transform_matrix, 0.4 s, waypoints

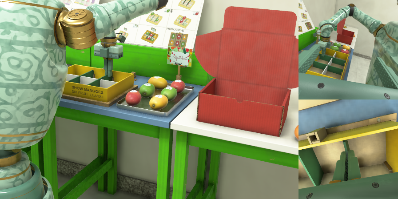R 492 -189 843, 1 0 -100, -13 -99 0, 3. L 346 195 1117, 2 -100 -7, -100 -2 0, 110. Base. Camera -1081 -784 1334, 91 24 -34, 27 -96 4
right matrix: 0.992 -0.128 0.010 0.492 -0.128 -0.992 0.002 -0.189 0.009 -0.003 -1.000 0.843; gripper: 0.003
left matrix: 0.000 -1.000 0.015 0.346 -0.069 -0.015 -0.997 0.195 0.998 -0.001 -0.069 1.117; gripper: 0.110
base: 0.000 0.000 0.000

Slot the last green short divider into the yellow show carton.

right matrix: 0.992 -0.128 0.010 0.492 -0.128 -0.992 0.004 -0.189 0.010 -0.005 -1.000 0.833; gripper: 0.000
left matrix: 0.000 -1.000 0.015 0.346 -0.069 -0.015 -0.998 0.195 0.998 -0.002 -0.069 1.117
